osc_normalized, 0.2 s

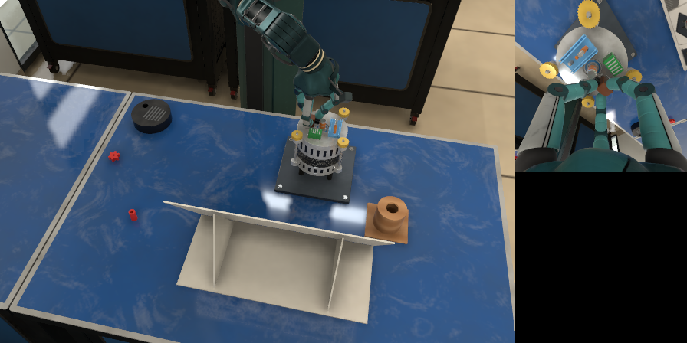R 82 500 192, 0 0 -100, 91 -42 0, 17, tips 0 -15 151, 16 9 151, -14 8 150. Base. Camera 614 1116 981, -33 -53 -78, -84 54 -1

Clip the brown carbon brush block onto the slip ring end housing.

[-0.001, 0.003, -0.019, 0.000, 0.000, 0.000, 0.97, 0.000, 0.000, 0.000, 0.000, 0.000, 0.000, 0.000, 0.000, 0.000, 0.000, 0.000, 0.000]
